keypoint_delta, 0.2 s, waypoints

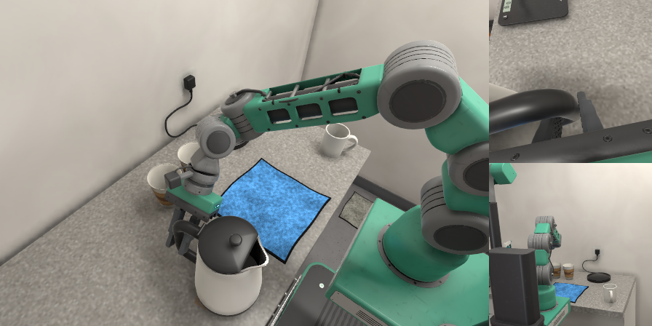R -117 606 295, -30 82 -49, -87 -2 50, 24. Camera 702, 4 74 67, 100 -5 0

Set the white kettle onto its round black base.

R499495501483499509524501486
